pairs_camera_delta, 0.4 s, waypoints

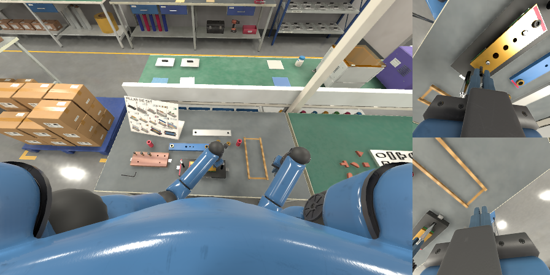R 382 184 760, 0 49 87, 82 50 -28, 5. L 49 166 855, 0 50 87, -57 -71 41, 10. Base. Head 0 60. Camera 928, 0 -50 -87

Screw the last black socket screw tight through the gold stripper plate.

R: grip=+3 | L: position x=+0 y=+6 z=+11 grip=-10 | base forward=+0 left=+0 turn_left=+0.0
